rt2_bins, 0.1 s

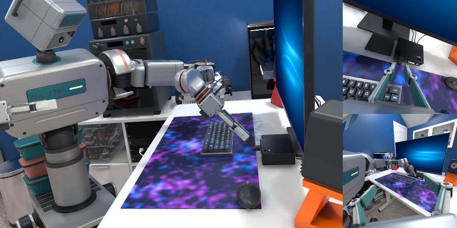R 406 -78 288, 7 100 -7, 98 -6 17, 144. L 624 472 74, 55 39 -74, 70 -70 15, 28. Camera 1421 -294 504, -82 50 -29, 55 83 -12

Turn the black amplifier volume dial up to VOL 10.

0 128 128 128 128 128 128 0 132 131 122 127 129 128 206
